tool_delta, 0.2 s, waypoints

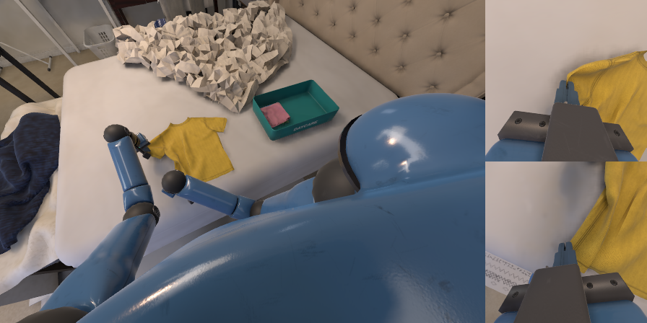R -301 691 248, -36 89 26, 49 -5 87, 2. L -480 682 435, -11 94 31, 77 -12 63, 3. Base. Camera 735, 0 88 48, 100 0 0

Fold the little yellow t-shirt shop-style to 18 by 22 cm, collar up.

R503493502500500500498 L514488505500504509502
